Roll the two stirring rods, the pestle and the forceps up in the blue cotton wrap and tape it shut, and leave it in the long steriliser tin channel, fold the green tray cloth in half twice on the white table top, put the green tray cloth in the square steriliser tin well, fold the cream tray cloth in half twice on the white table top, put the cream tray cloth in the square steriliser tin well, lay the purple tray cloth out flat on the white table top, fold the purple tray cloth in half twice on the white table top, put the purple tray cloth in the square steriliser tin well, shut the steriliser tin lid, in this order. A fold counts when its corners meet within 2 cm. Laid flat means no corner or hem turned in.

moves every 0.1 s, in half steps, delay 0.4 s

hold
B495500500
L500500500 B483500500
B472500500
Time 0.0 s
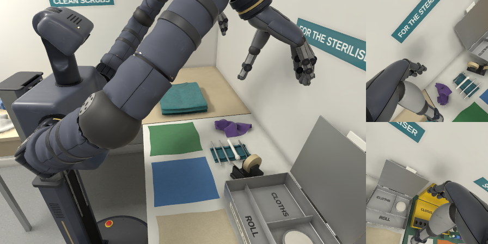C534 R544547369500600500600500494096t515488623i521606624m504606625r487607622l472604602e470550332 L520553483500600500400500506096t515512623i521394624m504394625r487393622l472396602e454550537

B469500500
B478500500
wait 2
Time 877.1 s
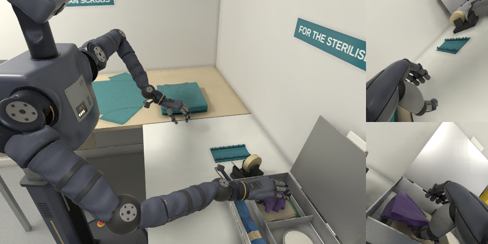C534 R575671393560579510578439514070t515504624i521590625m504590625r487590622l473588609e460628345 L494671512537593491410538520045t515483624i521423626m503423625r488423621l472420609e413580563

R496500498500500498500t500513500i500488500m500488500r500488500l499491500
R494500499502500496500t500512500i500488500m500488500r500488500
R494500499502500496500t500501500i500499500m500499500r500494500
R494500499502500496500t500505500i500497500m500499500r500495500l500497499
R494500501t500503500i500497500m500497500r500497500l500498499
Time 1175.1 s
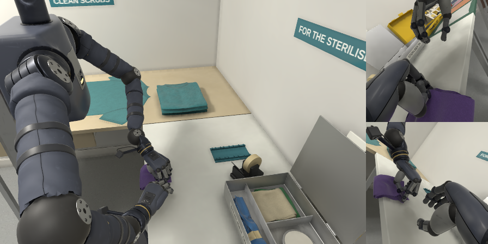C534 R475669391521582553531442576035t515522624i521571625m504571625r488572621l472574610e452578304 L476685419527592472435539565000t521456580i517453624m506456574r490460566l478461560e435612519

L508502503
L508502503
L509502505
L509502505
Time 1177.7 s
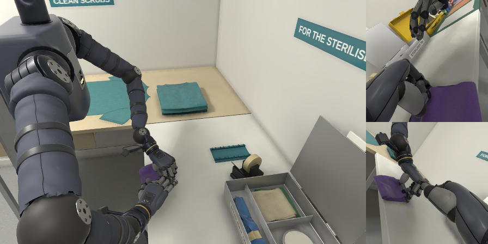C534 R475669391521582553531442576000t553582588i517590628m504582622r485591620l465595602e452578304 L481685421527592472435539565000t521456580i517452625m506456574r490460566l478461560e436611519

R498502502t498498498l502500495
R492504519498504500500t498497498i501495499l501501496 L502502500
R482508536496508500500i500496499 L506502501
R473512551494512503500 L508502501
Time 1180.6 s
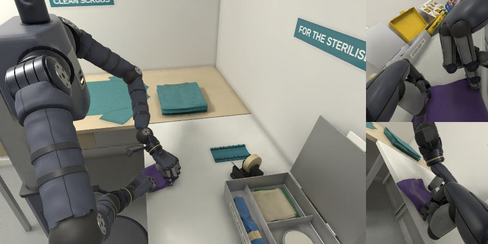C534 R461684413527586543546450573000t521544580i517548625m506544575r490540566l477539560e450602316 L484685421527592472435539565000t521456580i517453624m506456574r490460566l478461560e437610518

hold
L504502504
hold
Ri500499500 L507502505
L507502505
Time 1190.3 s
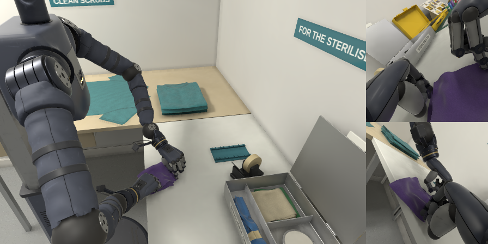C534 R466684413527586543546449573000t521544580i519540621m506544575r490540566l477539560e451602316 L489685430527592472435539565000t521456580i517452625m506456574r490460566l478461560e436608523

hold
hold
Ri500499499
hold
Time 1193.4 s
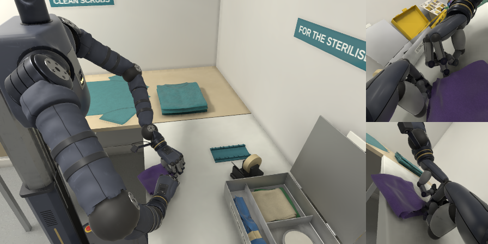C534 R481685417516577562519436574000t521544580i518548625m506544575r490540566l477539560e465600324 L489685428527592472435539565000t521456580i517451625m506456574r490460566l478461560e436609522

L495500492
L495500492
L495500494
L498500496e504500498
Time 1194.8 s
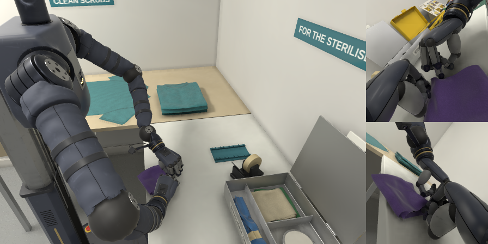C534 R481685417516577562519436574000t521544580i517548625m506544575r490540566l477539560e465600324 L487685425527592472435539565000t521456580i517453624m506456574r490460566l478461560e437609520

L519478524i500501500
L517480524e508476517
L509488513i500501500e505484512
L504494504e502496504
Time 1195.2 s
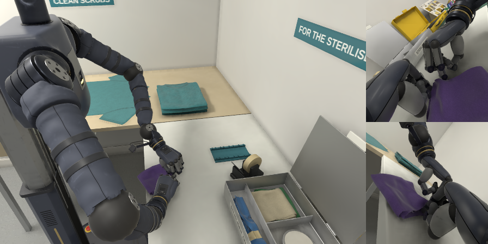C534 R481685417516577562519436574000t521544580i517548624m506544575r490540566l477539560e465600324 L488682427527592473435539565000t521456580i517451625m506456574r490460566l478461560e438607522

Ri500498499
L500500500
R500500500
R500494498i500498499
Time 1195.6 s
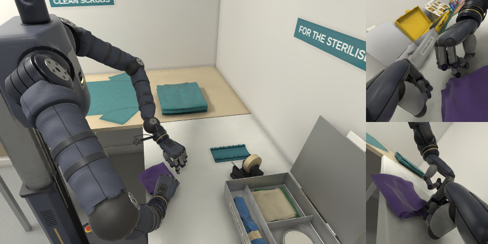C534 R481685417516577562519436574000t521544580i517548624m506544575r490540566l477539560e465600324 L491678431527592473435539565000t521456580i517452625m506456574r490460566l478461560e439603526

R499490494i500496499
R501486494i500498500
R497484492500502500500i500501501 L498500498
R484480478494512501500 L493500489
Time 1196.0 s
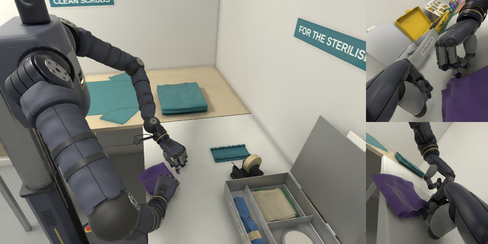C534 R481685417516577562519436574000t521544580i517547624m506544575r490540566l477539560e465600324 L491678431527592472435539565000t521456580i517452625m506456574r490460566l478461560e439603526

R468478461490522503500i500502501 L488502479
R458480460488526503500 L483502472
R457486468488528503500 L483502468e506508479
R466494485490528505500 L485502471e506506481
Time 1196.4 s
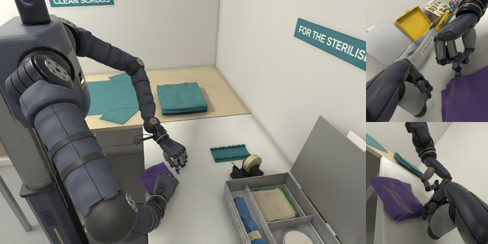C534 R480682415517577561520436575000t521544580i518546624m506544575r490540566l477539560e464597322 L491678431527592473435539565000t521456580i517452625m506456574r490460566l478461560e439603526

R480498500492524505500 L488504477e504506483
R492500503494514503500 L493504489e503504492
L498500496e502502498
hold
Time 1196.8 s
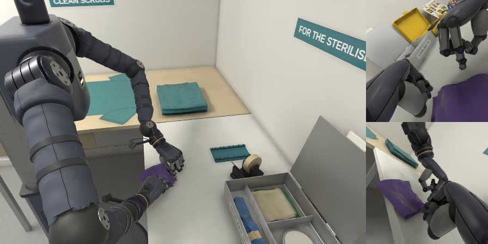C534 R472678407525583550537444574000t521544580i518548625m506544575r490540566l477539560e454593312 L487679424527592472435539565000t521456580i517452625m506456574r490460566l478461560e440605522

hold
R504504516498506502500 L499492510
R509510533496512502500 L499482526
R510510541496514502500 L499474544
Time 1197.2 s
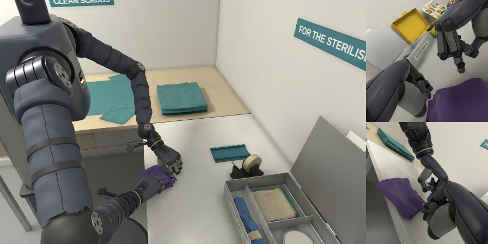C534 R470678407528585545545447572000t521544580i518548625m506544575r490540566l477539560e451594311 L486679422527592473435539565000t521456580i517452625m506456574r490460566l478461560e441606520

R510510537496514502500 L496470561e487466552
R506514523498510500500 L496474577e476464561
R503516508500506500500 L495482589e461466568
R498516500500506500500 L496486593
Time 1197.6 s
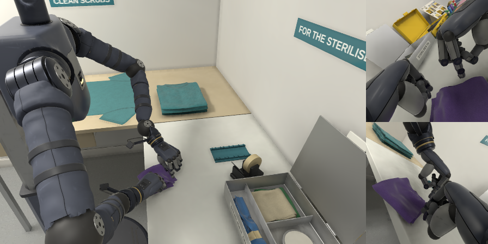C534 R472680411529586542550449570000t521544580i518548625m506544575r490540566l477539560e451598313 L486677426527592473435539565000t521456580i517452625m506456574r490460566l478461560e440604523

R498514498 L496488595500500502500
R500508500 L496488597
R500502500500502500500 L496488595
R494500501500504500500 L498494595500498502500
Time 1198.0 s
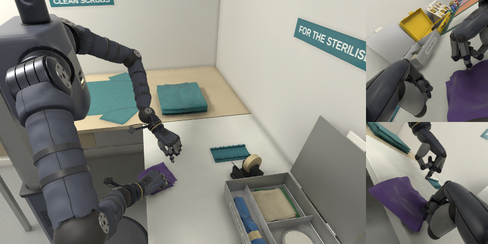C534 R473683415531587539555450567000t521544580i518548625m506544575r490540566l477539560e451603317 L485671443528592473435539565000t521456580i517452625m506456574r490460566l478461560e435597536

R488500503500508500500e499508506 L500498597502496502500
R486502503500510500500i499500500 L504502596502492500500
R486502503500510500500 L507506592500488500500
R486500503500512500500 L507510584500488500500
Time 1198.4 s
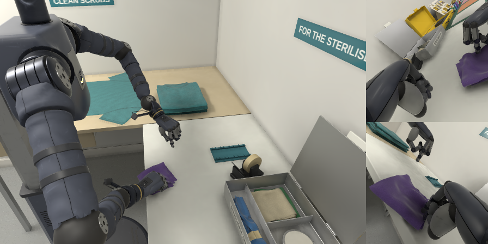C534 R473684415533587538556450566000t521544580i518548625m506544575r490540566l477539560e450605318 L484669465527592473434538565000t521456580i517452625m506456574r490460566l478461560e421592549

R486500503498510500500i500498499 L505508570500490500500
R486502501498510500500 L505506550500492500500
R488500503500510500500 L505502532
R488500503502510500500i500498499 L503500514500498500500
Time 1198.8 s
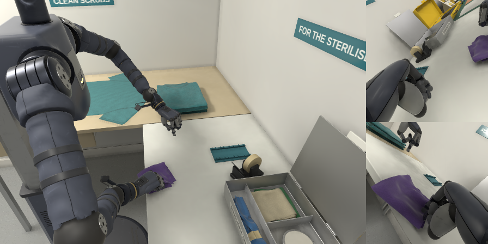C534 R470684416535587536561450561000t521544580i517549625m506544575r490540566l477539560e449607319 L486670485528593475430537561000t521456580i517452625m506456574r490460566l478461560e406591556

R486502503500510500500 L500500504
R486502503500512500500
R484500504500512500500 L500500500
R486500503500510500500
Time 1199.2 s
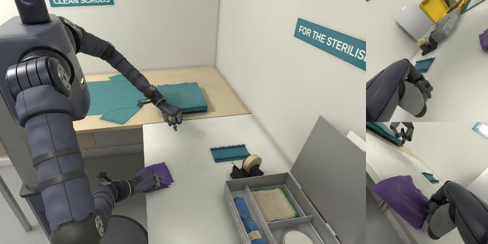C534 R467684416538587533566450557000t521544580i517548624m506544575r490540566l477539560e446610320 L487671495529593477427537557000t521456580i517452625m506456574r490460566l478461560e399593556

R488502503500508500500
R492502503500506500500i500498499
hold
Ri500497499
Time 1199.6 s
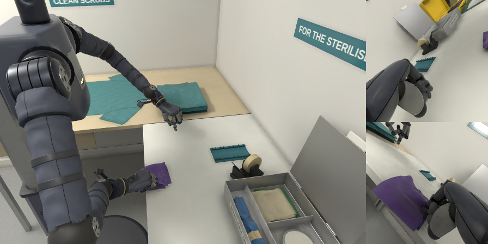C534 R464684417540587529570450551000t521544580i517547624m506544575r490540566l477539560e443613322 L487671496529593477427537557000t521456580i517452625m506456574r490460566l478461560e399593556

Ri500496499
Ri501495498
Ri501495498
R500500498i501495497
R498490500
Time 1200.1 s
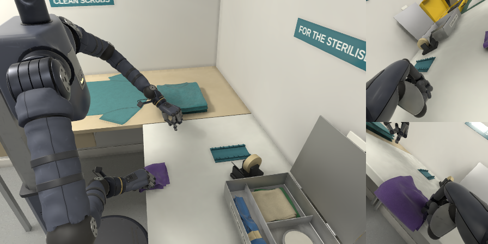C534 R463684417541587528572450548000t521544580i517547624m506544575r490540566l477539560e441615323 L487671496529593477427537557000t521456580i517452625m506456574r490460566l478461560e399593556

R496478502500502498500i501497498
R496468502500504498500i500501501
R494464501502504498500i499506503
R494466503i498507504
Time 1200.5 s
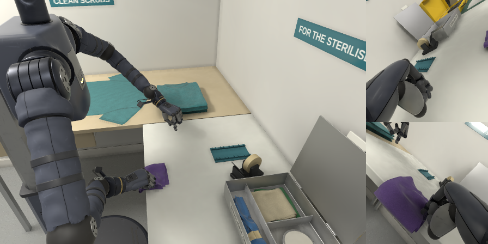C534 R463684417541587528572450548000t521544580i518543622m506544575r490540566l477539560e441615323 L487671496529593477427537557000t521456580i517452625m506456574r490460566l478461560e399593556

R496474502500502498500e504496498
R498486502
hold
hold
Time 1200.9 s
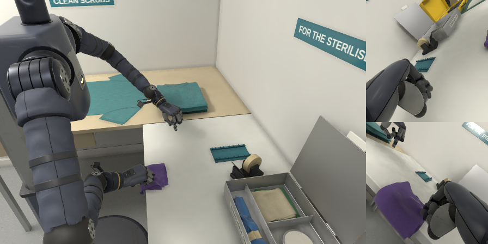C534 R462678418543586527573449546000t521544580i518543622m506544575r490540566l477539560e440614322 L487671496529593477427537557000t521456580i517452625m506456574r490460566l478461560e399593556

hold
hold
Rt500500502i500503501
Rt499498518i499517504m500501511r500499505l500499501
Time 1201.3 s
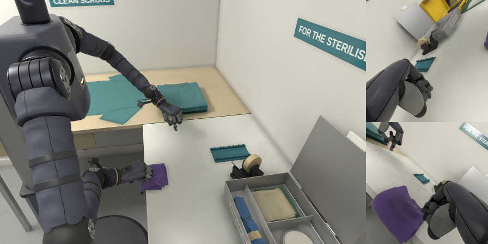C534 R461674418544586527573449546000t521544580i517548625m506544575r490540566l477539560e440613322 L487671496529593477427537557000t521456580i517452625m506456574r490460566l478461560e399593556

Rt497481538i500535504m499509531r499502526l501498514
Rt495458541i501544501m498538547r498529551l499510538
Rt495448525i504539497m498559538r498557549l495543546
Rt497462507i503524497m499553519r499558529l494565527
Rt499481498i503514496m500528503r500535507l496551507
Rt500493498m500510499r500516498l499528494
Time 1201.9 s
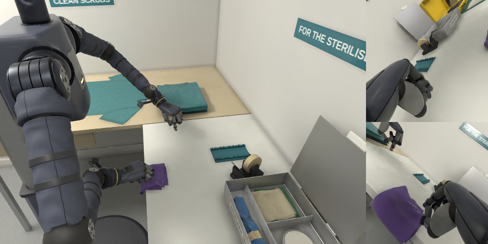C534 R462674418544586527573449546007t519537608i516571629m505547597r490539582l478536568e440613322 L487671496529593477427537557000t521456580i517452625m506456574r490460566l478461560e399593556

Rt500496499r499510498l500509496
Rl500505497
hold
Rr500501500
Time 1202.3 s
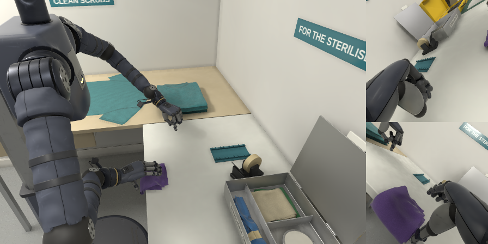C534 R462674418544586527573449546096t515491624i520603625m504604626r488598623l472598606e440613322 L487671496529593477427537557000t521456580i517452625m506456574r490460566l478461560e399593556

R496500500502502498500t500507502i500488502m500493500r500492500l500493503
R488502503504504496500t500514502i500483502m500488500r500488500l500489505
R481504506503504494500t500515501i500485501m500488500r500488500l500489505
R479506506503506492500t500511500i500489500m500488500r500488500l500488502
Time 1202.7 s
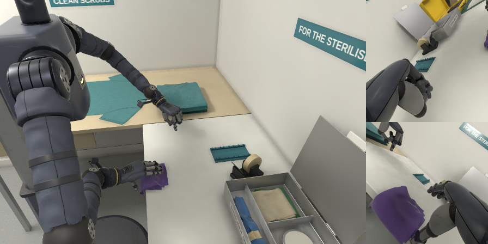C534 R462674418544586527573449546096t515488623i521605624m504606625r487607622l473602603e440613322 L487671496529593477427537557000t521456580i517452625m506456574r490460566l478461560e399593556

R477506508505506489500t500508499i500490500m500488500r500488500l500496500
R477508508505506489500t500511500i500496500m500488500r500488500l500497500
R477508508505506491500t500505500i500496500m500495500r500495500l499498500
R477506508505506491500t500504500i500497500m500495500r500495500
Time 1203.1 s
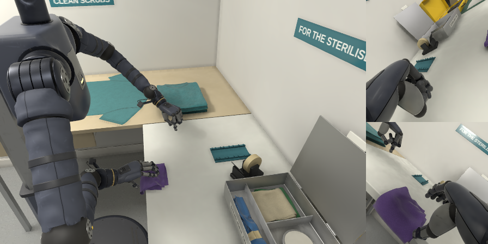C534 R459675419548584527572445543075t515502625i521589626m504594625r487595622l473589609e438615323 L487671496529593477427537557000t521456580i517452625m506456574r490460566l478461560e399593556

R477506508505506489500t500503500
R477506508505506489500i500499500m500498500
R477508508505506491500t500501500i500499500m500499500
R479508508505508491500t500502500i500498500m500498500
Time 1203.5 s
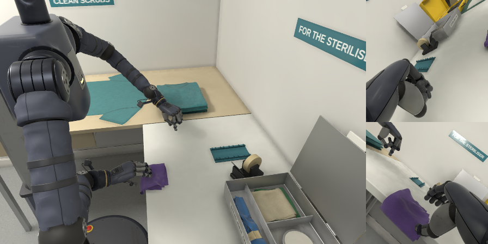C534 R454676421555579528569438537056t515511625i521582626m504583625r487583622l472583610e433620327 L487671496529593477427537557000t521456580i517452625m506456574r490460566l478461560e399593556

R479506506505508491500t500501500i500499500m500499500
R481506506505506491500
R487506507503504492500i500501500
R491508507503504492500
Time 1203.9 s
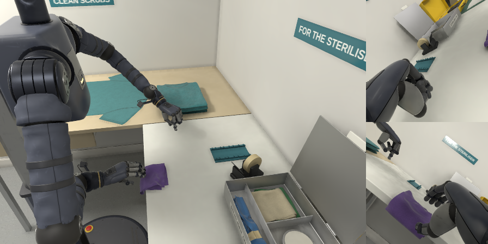C534 R449678423562573528566432531051t515513625i521579626m504580625r487580622l472582610e428624332 L487671496529593477427537557000t521456580i517452625m506456574r490460566l478461560e399593556

R492508505503506492500
R494506505503504492500
R498506504501504494500
R502508504501504494500
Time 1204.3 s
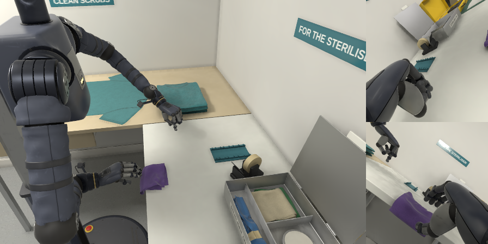C534 R446679424568568528562426526050t515514625i521579626m504579625r487580622l472582610e423628337 L487671496529593477427537557000t521456580i517452625m506456574r490460566l478461560e399593556

R502508504501504494500
R502506504501504494500
R502506502504504496500
R502506502504502496500
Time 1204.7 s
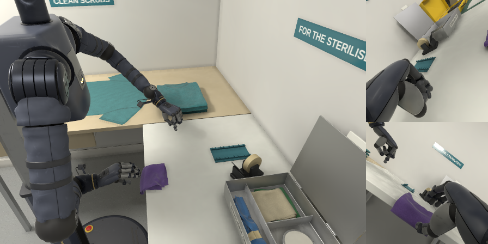C534 R445680425573563527559422522050t515514625i521579626m504579625r487580622l472582610e421630341 L487671496529593477427537557000t521456580i517452625m506456574r490460566l478461560e399593556

R502506504501502494500
R502508504501504494500
R502508504501504494500
R502506504501504494500
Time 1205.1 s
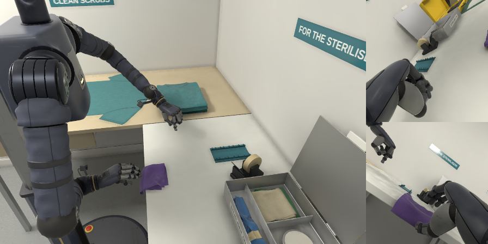C534 R446682426576559526556419519050t515514625i521579626m504579625r487580622l472582610e419631344 L487671496529593477427537557000t521456580i517452625m506456574r490460566l478461560e399593556

R502506502502504496500
R502506502502504496500
R502506504501504494500
R504506504501504494500
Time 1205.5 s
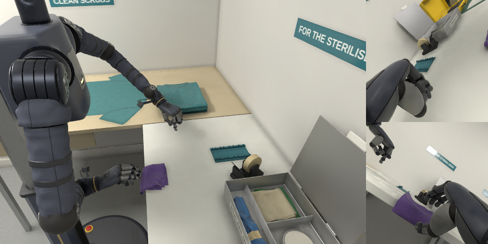C534 R447683427580555524552416517050t515514625i521579626m504579625r487580622l472582610e418633348 L487671496529593477427537557000t521456580i517452625m506456574r490460566l478461560e399593556

R504508502501502494500
R502508504501502494500
R502506504501504494500
R502506502504504496500
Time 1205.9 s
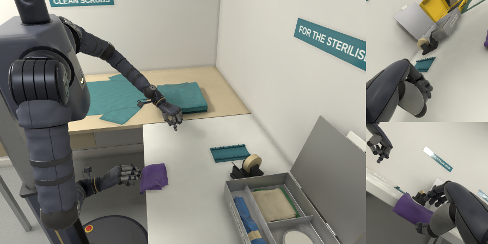C534 R447684427583551523549414514050t515514625i521579626m504579625r487580622l472582610e417634351 L487671496529593477427537557000t521456580i517452625m506456574r490460566l478461560e399593556

R502506502504504496500
R502506502501504494500
R502506504
hold
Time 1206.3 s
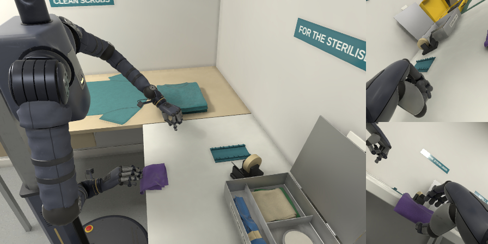C534 R448686428586547521545412512050t515514625i521579626m504579625r487580622l472582610e416635355 L487671496529593477427537557000t521456580i517452625m506456574r490460566l478461560e399593556

hold
hold
hold
hold
